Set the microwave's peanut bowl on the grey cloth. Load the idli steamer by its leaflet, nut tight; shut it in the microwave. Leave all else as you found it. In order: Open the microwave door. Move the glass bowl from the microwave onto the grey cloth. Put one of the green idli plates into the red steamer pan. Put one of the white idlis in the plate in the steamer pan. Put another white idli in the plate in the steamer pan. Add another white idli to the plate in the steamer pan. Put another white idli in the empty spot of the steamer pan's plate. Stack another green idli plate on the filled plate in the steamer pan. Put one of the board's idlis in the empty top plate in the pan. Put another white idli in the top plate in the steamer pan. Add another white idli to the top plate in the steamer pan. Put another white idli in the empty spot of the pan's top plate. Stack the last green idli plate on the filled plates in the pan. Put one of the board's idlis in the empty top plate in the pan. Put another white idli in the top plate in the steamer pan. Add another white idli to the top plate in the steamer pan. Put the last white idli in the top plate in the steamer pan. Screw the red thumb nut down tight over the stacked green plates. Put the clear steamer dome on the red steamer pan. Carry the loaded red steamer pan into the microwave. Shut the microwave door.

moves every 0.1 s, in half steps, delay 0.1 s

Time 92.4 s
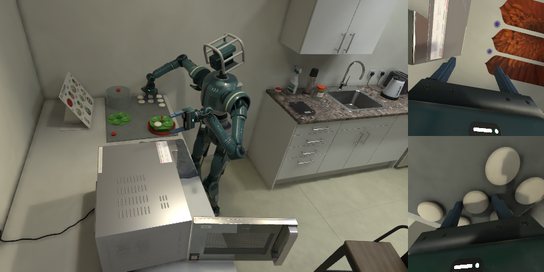C536 R419783748500600500411500545068e482696775 L481685523417508445492400498088e576736543

hold
hold
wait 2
R502492499500500500495
R501456497
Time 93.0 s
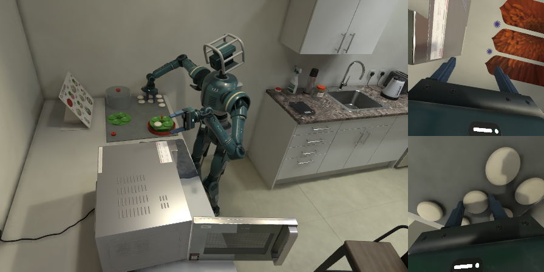C536 R419783748500600500410500544055e482696775 L481685523417508445491400498088e576736543

R503416490e529502514
R514406471
R527418449
R539450425499502498500
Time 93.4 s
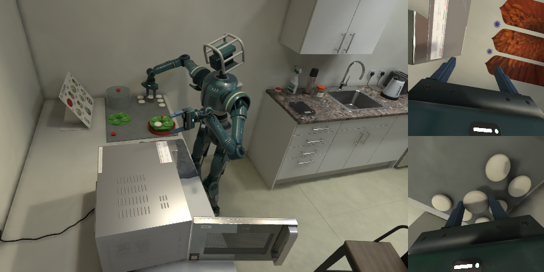C536 R421767744499600500410499544054e487696777 L481685524417508445492400498088e575736543

R547476411
R550492403
R550498403
R550500403
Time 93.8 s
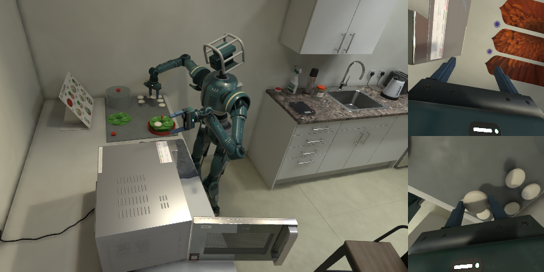C536 R430762728500600500411500545054e485695776 L481685523417508445491400498088e575736543

R551500405
R553500404
R552500402499502498500
R550500403
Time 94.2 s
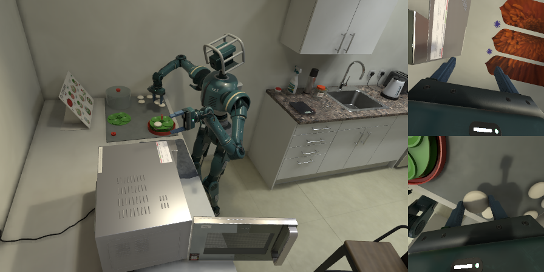C536 R442762705500600500411500545054e473697770 L481685523417508445492400498088e575736543

R551500405
R551500405
R551500405e423514418
R550500403500502500500e423510408
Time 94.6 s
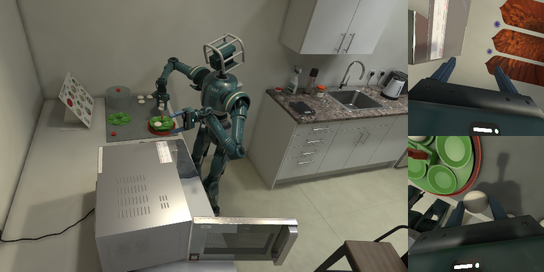C536 R451762687500600500411500546054e461700760 L481685524417508445491400498088e575736543

R547498411e433506406
R530498445
R512500480
hold
